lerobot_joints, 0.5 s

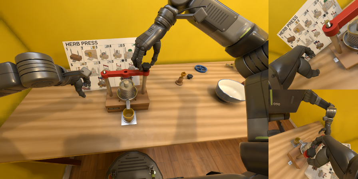R joints 106 34 -77 85 131 -89 -53, 431 -83 262, -1 0 -100, -38 92 1, 45, tips 15 17 124, 24 77 126, 6 76 125, -10 41 66, -22 39 60. L joints 103 60 -87 133 65 -84 73, 419 202 143, 0 0 -100, -100 0 0, 52, tips 15 -13 125, 24 -80 126, 7 -80 125, -10 -40 66, -22 -40 60. Torso joints 262. Base. Head -5 45. Camera 105 -6 488, 65 -6 -76, -8 -100 1
{"right_j1.pos": 106.3, "right_j2.pos": 34.2, "right_j3.pos": -76.6, "right_j4.pos": 85.3, "right_j5.pos": 130.6, "right_j6.pos": -89.4, "right_j7.pos": -52.6, "right_grip.pos": 46, "right_thumb_x.pos": 15.2, "right_thumb_y.pos": 17.0, "right_thumb_z.pos": 124.2, "right_index_x.pos": 24.0, "right_index_y.pos": 76.8, "right_index_z.pos": 125.9, "right_middle_x.pos": 5.8, "right_middle_y.pos": 76.5, "right_middle_z.pos": 125.3, "right_ring_x.pos": -10.0, "right_ring_y.pos": 40.7, "right_ring_z.pos": 65.8, "right_little_x.pos": -21.7, "right_little_y.pos": 39.0, "right_little_z.pos": 59.9, "left_j1.pos": 103.0, "left_j2.pos": 60.4, "left_j3.pos": -87.2, "left_j4.pos": 132.8, "left_j5.pos": 65.0, "left_j6.pos": -83.8, "left_j7.pos": 73.3, "left_grip.pos": 54, "left_thumb_x.pos": 14.6, "left_thumb_y.pos": -13.4, "left_thumb_z.pos": 124.7, "left_index_x.pos": 23.6, "left_index_y.pos": -79.8, "left_index_z.pos": 125.7, "left_middle_x.pos": 6.6, "left_middle_y.pos": -80.1, "left_middle_z.pos": 125.4, "left_ring_x.pos": -10.1, "left_ring_y.pos": -40.0, "left_ring_z.pos": 65.9, "left_little_x.pos": -21.8, "left_little_y.pos": -39.5, "left_little_z.pos": 59.6, "t1.pos": 262.3, "forward.pos": 0.0, "left.pos": 0.0, "turn_left.pos": 0.0, "pan.pos": -4.7, "tilt.pos": 45.4}

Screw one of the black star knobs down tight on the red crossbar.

{"right_j1.pos": 106.3, "right_j2.pos": 34.2, "right_j3.pos": -76.8, "right_j4.pos": 85.3, "right_j5.pos": 130.4, "right_j6.pos": -89.3, "right_j7.pos": -52.5, "right_grip.pos": 47, "right_thumb_x.pos": 15.2, "right_thumb_y.pos": 16.5, "right_thumb_z.pos": 124.2, "right_index_x.pos": 23.9, "right_index_y.pos": 77.5, "right_index_z.pos": 125.9, "right_middle_x.pos": 5.8, "right_middle_y.pos": 76.4, "right_middle_z.pos": 125.3, "right_ring_x.pos": -10.1, "right_ring_y.pos": 40.7, "right_ring_z.pos": 65.9, "right_little_x.pos": -21.5, "right_little_y.pos": 39.0, "right_little_z.pos": 59.9, "left_j1.pos": 102.9, "left_j2.pos": 60.3, "left_j3.pos": -87.2, "left_j4.pos": 132.7, "left_j5.pos": 65.0, "left_j6.pos": -83.8, "left_j7.pos": 73.3, "left_grip.pos": 54, "left_thumb_x.pos": 14.7, "left_thumb_y.pos": -13.5, "left_thumb_z.pos": 124.7, "left_index_x.pos": 23.6, "left_index_y.pos": -79.9, "left_index_z.pos": 125.7, "left_middle_x.pos": 6.6, "left_middle_y.pos": -80.1, "left_middle_z.pos": 125.3, "left_ring_x.pos": -10.2, "left_ring_y.pos": -39.9, "left_ring_z.pos": 65.9, "left_little_x.pos": -21.9, "left_little_y.pos": -39.7, "left_little_z.pos": 59.1, "t1.pos": 262.2, "forward.pos": -0.1, "left.pos": -0.1, "turn_left.pos": 0.0, "pan.pos": -4.8, "tilt.pos": 45.4}
